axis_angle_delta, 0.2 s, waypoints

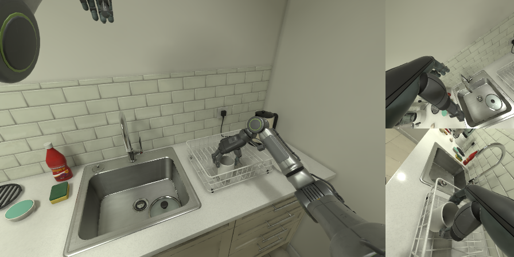R 668 -431 292, 13 -5 -99, 34 94 0, 70, tips 18 12 148, 29 99 149, 8 100 149, -12 51 66, -26 50 60. L 710 -24 894, 0 0 -100, -100 0 0, 114, tips 18 13 147, 25 -124 148, 5 -124 149, -15 -125 145, -33 -123 122. Camera 143 -38 842, 81 -33 -49, -37 -93 0

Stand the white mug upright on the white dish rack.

right position: 0.0 0.1 -1.7; rotation: -0.36 -0.93 0.10 0.2; gripper: 5.5; thumb: 0.2 3.7 -0.7; index: -0.2 -1.9 -0.2; middle: 0.0 -1.9 -0.4; ring: 0.0 0.0 0.0; little: 0.1 -0.1 0.1
left position: 0.0 0.0 0.0
